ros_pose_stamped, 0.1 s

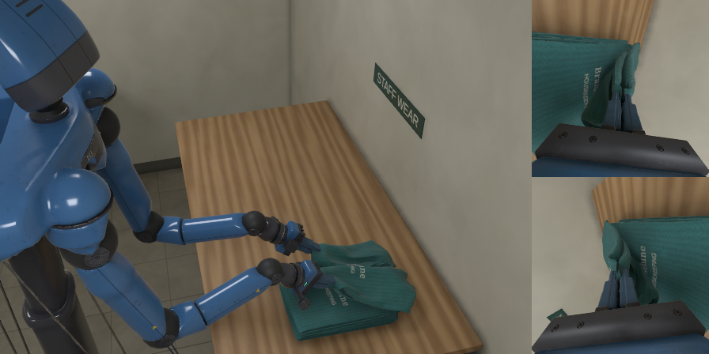R 649 -38 173, 81 16 -57, -57 -2 -82, 8. L 644 98 174, 82 -11 -57, 57 2 82, 8. Base. Camera 297 -1042 1389, 14 78 -61, 98 -20 -3
right_pose: {position: {x: 0.6491, y: -0.0382, z: 0.1726}, orientation: {x: -0.659, y: 0.592, z: -0.279, w: 0.372}}
right_gripper: {position: 0.0078}
left_pose: {position: {x: 0.6445, y: 0.0981, z: 0.1743}, orientation: {x: 0.639, y: 0.613, z: 0.288, w: 0.365}}
left_gripper: {position: 0.0075}
base: {forward: 0.0000, left: 0.0000, turn_left: 0.000}

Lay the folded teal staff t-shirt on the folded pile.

right_pose: {position: {x: 0.6348, y: -0.0394, z: 0.1592}, orientation: {x: -0.657, y: 0.594, z: -0.280, w: 0.371}}
right_gripper: {position: 0.0045}
left_pose: {position: {x: 0.6300, y: 0.0986, z: 0.1608}, orientation: {x: 0.638, y: 0.614, z: 0.290, w: 0.363}}
left_gripper: {position: 0.0045}
base: {forward: 0.0000, left: -0.0001, turn_left: 0.000}
